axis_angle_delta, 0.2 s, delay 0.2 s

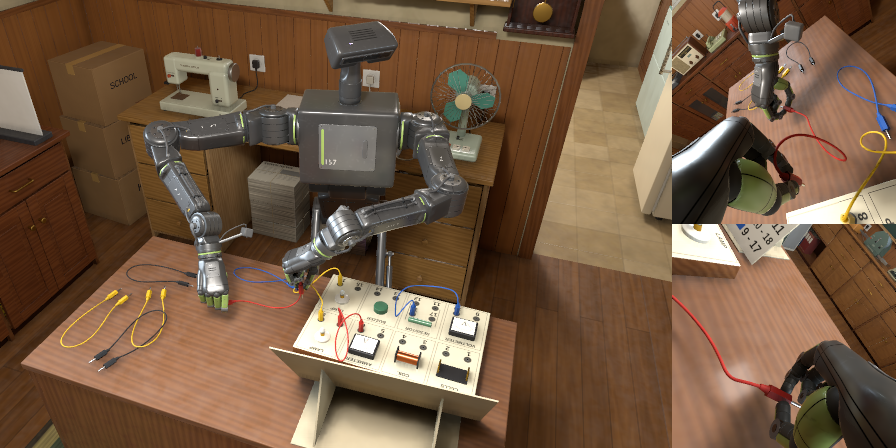R 480 -297 818, 0 0 -100, 95 32 0, 0, tips 17 34 106, 19 57 108, 7 43 66, -10 40 59, -21 39 53. L 504 -86 938, 0 0 -100, 10 99 0, 0, tips 15 -36 125, 16 -57 126, 7 -45 63, -10 -43 55, -22 -42 51. Base. Camera 1494 66 1827, -81 -6 -58, -8 100 1

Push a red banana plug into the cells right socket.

right position: 0.0 0.0 0.6; rotation: -0.09 0.99 0.10 0.1; gripper: 0.0; thumb: 0.1 1.2 -0.6; index: 0.2 -1.2 -0.7; middle: 0.0 0.1 -0.3; ring: 0.0 0.1 -0.1; little: 0.0 0.1 -0.2
left position: 0.0 0.0 0.0; gripper: 0.0; thumb: 0.3 -2.5 -1.0; index: 0.5 2.5 -1.1; middle: 0.0 0.0 0.0; ring: 0.0 0.0 0.0; little: 0.1 0.1 0.0
